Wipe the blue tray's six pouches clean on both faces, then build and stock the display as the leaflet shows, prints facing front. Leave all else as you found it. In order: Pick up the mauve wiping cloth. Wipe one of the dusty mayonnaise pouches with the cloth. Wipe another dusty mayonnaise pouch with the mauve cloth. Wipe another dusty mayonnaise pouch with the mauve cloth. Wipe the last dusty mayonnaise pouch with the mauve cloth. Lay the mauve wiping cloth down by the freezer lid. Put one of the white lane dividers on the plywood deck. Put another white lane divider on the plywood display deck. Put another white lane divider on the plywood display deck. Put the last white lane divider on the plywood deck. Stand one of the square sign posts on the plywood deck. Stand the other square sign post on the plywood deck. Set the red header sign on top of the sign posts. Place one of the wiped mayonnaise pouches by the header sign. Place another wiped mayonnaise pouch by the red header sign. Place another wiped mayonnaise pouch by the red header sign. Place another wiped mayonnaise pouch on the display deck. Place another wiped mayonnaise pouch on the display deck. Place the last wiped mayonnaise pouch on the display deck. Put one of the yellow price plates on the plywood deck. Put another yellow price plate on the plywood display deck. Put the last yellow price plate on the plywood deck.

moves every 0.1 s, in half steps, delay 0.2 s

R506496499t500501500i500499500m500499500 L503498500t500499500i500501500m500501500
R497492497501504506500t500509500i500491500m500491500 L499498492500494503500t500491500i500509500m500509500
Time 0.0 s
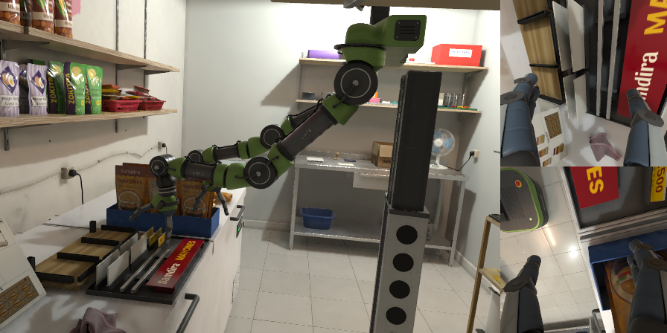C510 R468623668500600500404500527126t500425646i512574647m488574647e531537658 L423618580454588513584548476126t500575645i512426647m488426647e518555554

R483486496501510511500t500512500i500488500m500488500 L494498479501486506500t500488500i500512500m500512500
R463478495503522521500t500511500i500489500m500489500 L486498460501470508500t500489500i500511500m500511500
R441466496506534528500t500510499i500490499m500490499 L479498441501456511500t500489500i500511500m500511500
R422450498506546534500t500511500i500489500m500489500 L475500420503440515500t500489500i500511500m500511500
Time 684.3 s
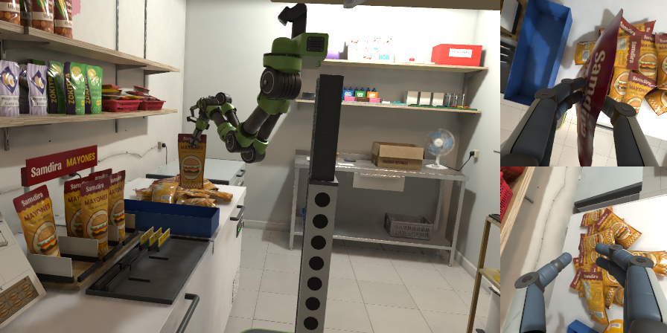C510 R429532827459563566589543514034t500474646i512525646m488525646e513570759 L432564768463593496491500600000t500508646i512494648m488494648e496549685

L495490415
L493492396500498500500
L491490381500496500500
L489492369500492500500
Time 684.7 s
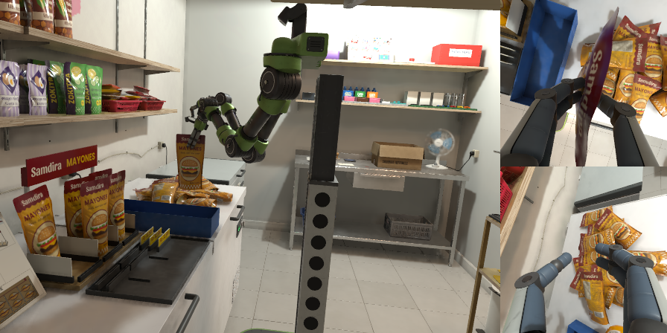C510 R429532827459563566589543515034t500474646i512525646m488525646e513570759 L430564757463593497491500600000t500507646i512494648m488494647e496555677

L487492362500490500500
L485492358500490500500
L485492355500488500500
L482492355499486502500
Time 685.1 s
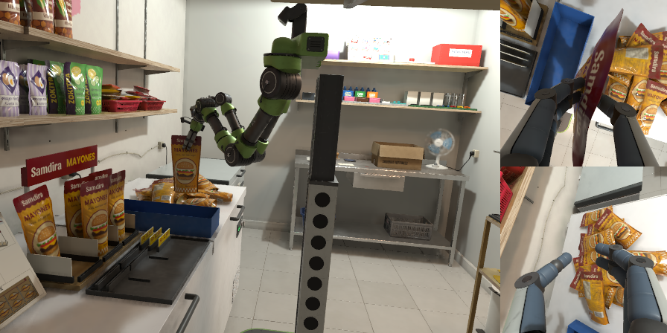C510 R429532827459563566589543515034t500474646i512525646m488525646e513570759 L428564736463593496487500599000t500507646i512494648m488494647e497563665

L482492355497484500500
L481492357498482499500
L481492357500482500500
L479492358500480500500
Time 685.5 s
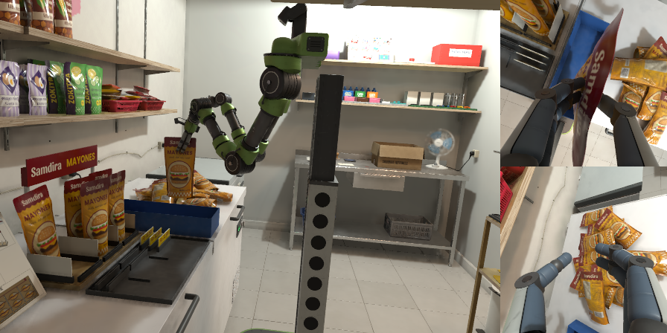C510 R429532827459563566589543515034t500474646i512525646m488525646e513570759 L424564712464593493479500598000t500508646i512494648m488494647e498568654

L479492358499478502500t500478488
L479492358498474499500
L479492358500472500500
L478494357500470500500
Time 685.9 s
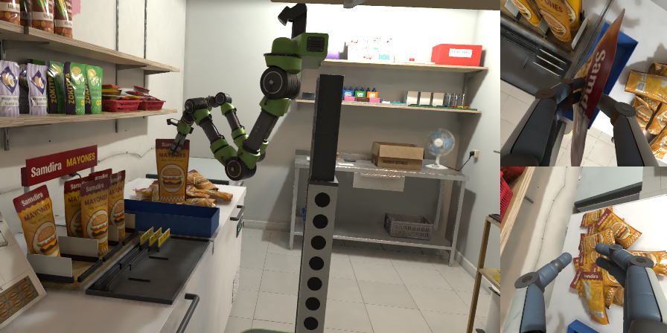C510 R429532827459563566589543515034t500474646i512525646m488525646e513570759 L419564686465593488466500594000t500508646i512494648m488494647e499571644

L478492357499468502500
L478494357497466500500
L478492360497464500500
L478492360499464502500
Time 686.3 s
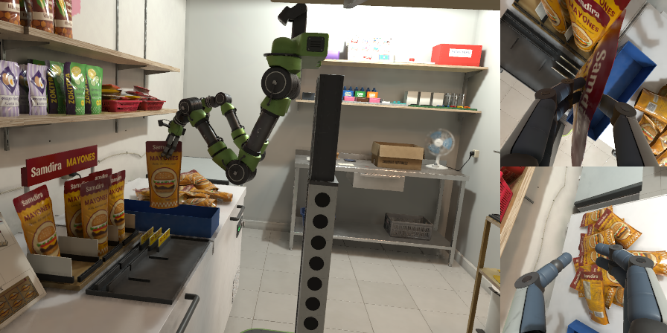C510 R429532827459563566589543515034t500474646i512525646m488525646e513570759 L415564665468593483452500588000t500508646i512494648m488494647e500573637

L478492360499464502500
L479492358500464500500
L479492358500462500500
L478492360499462502500
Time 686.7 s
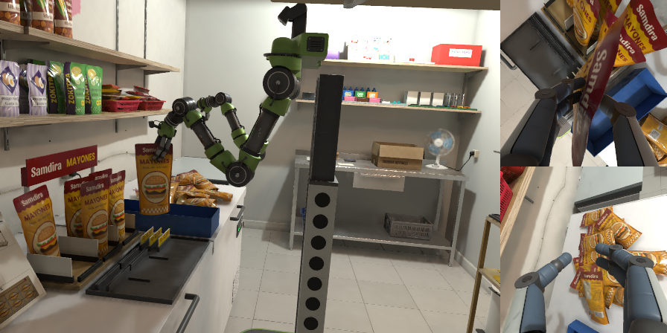C510 R429532827459563566589543515034t500474646i512525646m488525646e513570759 L411564641472593476435500576000t500508646i512494648m488494647e499573630

L478492360499462502500
L477492362499464502500
L478492360499464502500
L475492360497464500500
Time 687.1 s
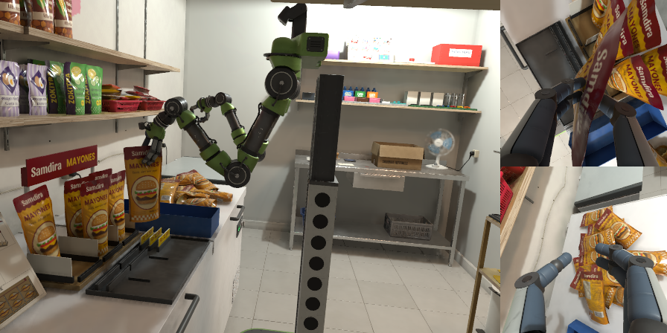C510 R429532826459563566589543515034t500474646i512525646m488525646e513570759 L406565618478593471420500560000t500508646i512495648m488494647e495572624

L474492362497464500500
L467492367499464502500
L461492374499466502500
L448494387499468502500
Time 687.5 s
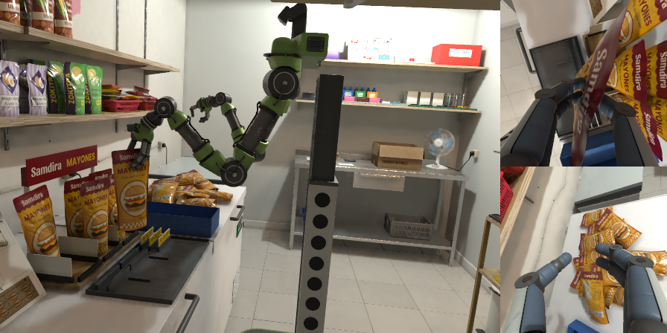C510 R429532826459563566589543515034t500474646i512525646m488525646e513570759 L401565594485593466410501543000t500508646i512495648m488494647e490569617

L436494401499472502500
L423496421499474502500
L413498439499478502500
L405502458499482502500
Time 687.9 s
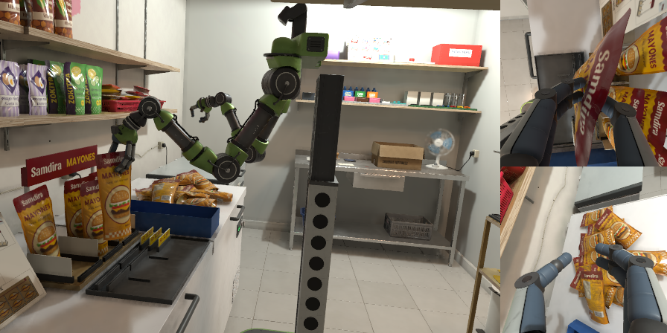C510 R429532826459563566589543515034t500474646i512525646m488525646e513570759 L392565575491593464403501525000t500508646i512495648m488494647e481562610

L401510475499486502500
L407520491
L416532501499494502500
L431542508
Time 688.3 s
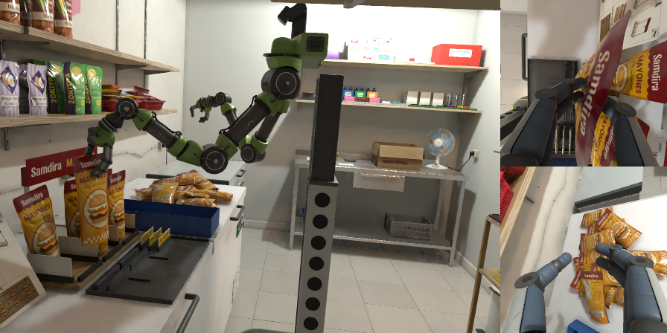C510 R429532826459563566589543515034t500474646i512525646m488525646e513570759 L376568567496593463401501515000t500508646i512495648m488494647e469553607

L444548511
L460552511
L474552510
L488546508500500503500
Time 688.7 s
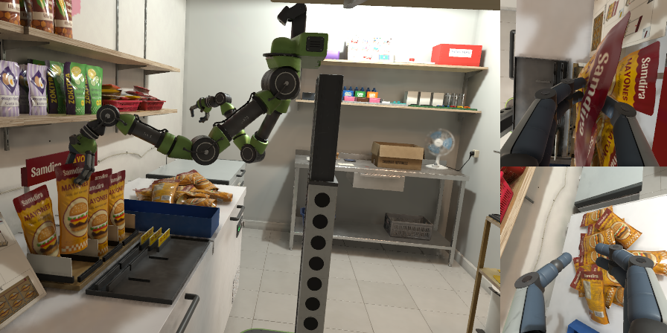C510 R429532826459563566589543515034t500474646i512525646m488525646e513570759 L364577567497593463401502512000t500508646i512495648m488494647e464548607

L498538506
L502528504
L503518505
L503516505
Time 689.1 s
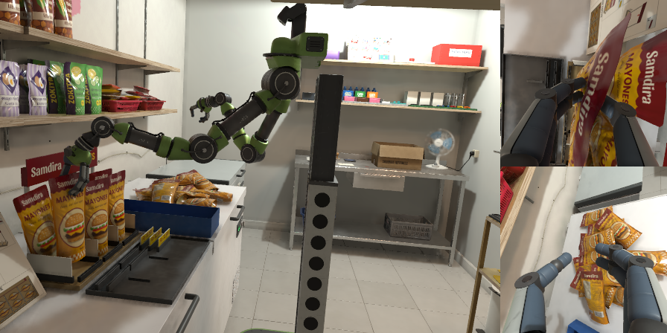C510 R429532826459563566589543515034t500474646i512525646m488525646e513570759 L361586567497593463401501512000t500508646i512495648m488494647e464548608

L503520505499500502500
L505526504
L505526504
L505516504
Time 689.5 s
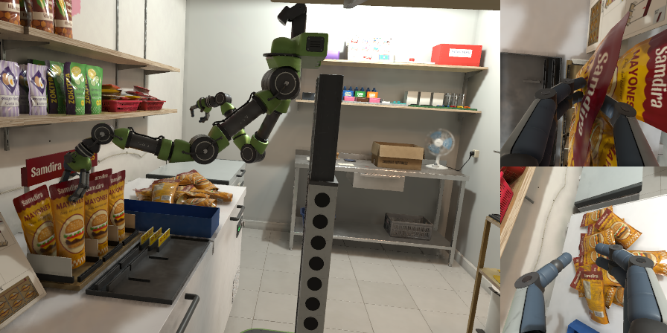C510 R429532826459563566589543515034t500474646i512525646m488525646e513570759 L361591567496593463401501512000t500508646i512495648m488494647e465548608

hold
hold
hold
hold
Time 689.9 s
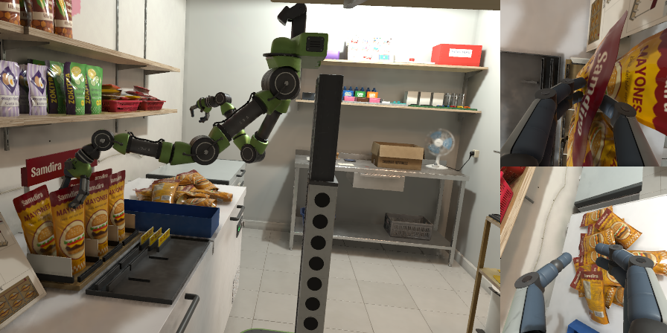C510 R429532826459563566589543515034t500474646i512525646m488525646e513570759 L361595567496593463401501512000t500508646i512495648m488494647e465549608

hold
hold
L505488507
hold
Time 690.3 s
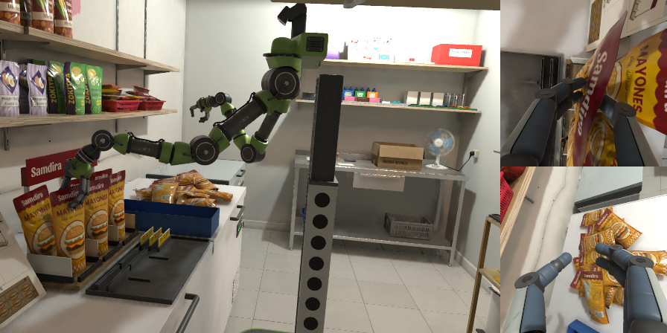C510 R429532826459563566589543515034t500474646i512525646m488525646e513570759 L361595567496593463401501512000t500508646i512495648m488494647e465549608

hold
hold
L505488504
hold
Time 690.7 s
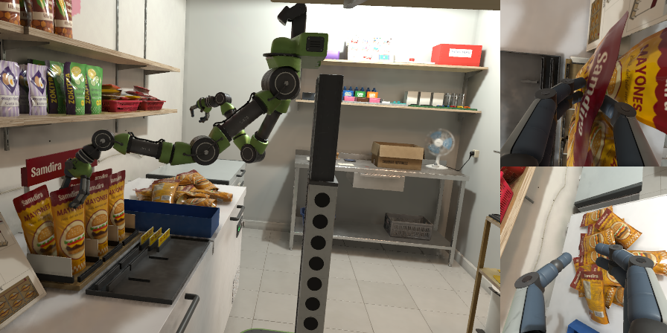C510 R429532826459563566589543515034t500474646i512525646m488525646e513570759 L361595568496593463401501512000t500508646i512495648m488494647e465549608

hold
L505496504
L506502502
L506502502
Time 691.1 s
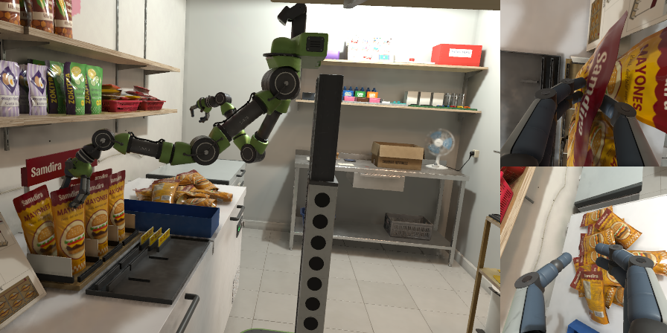C510 R429532826459563566589543515034t500474646i512525646m488525646e513570759 L361595568496593463401501512000t500508646i512495648m488494647e465549608

hold
L503494503
hold
hold
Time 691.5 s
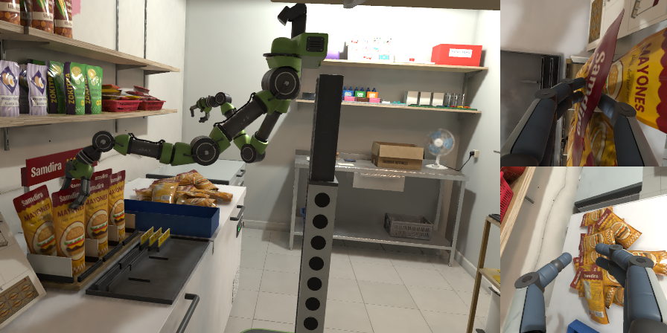C510 R429532826459563566589543515034t500474646i512525646m488525646e513570759 L361596568496593463401501512000t500508646i512495648m488494647e465549608

hold
L503500503
L505506504
L506508502
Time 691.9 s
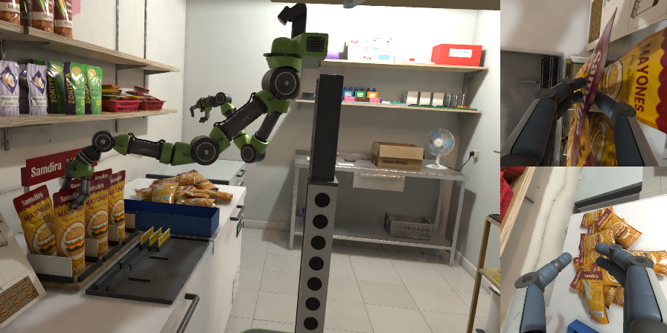C510 R429532826459563566589543515034t500474646i512525646m488525646e513570759 L361596568496593463401501512000t500508646i512497647m488494647e465549608

L506504502
hold
hold
hold
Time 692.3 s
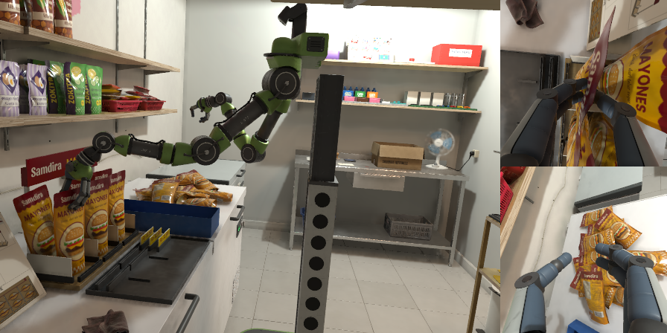C510 R429532826459563566589543515034t500474646i512525646m488525646e513570759 L361597568496593463401500512000t500509647i512499646m488495646e465549608

L503506500
Lt500482490i500508495m500511495
L503504500t500497496i500493500m500496499
Lt500512498i500481501m500483501
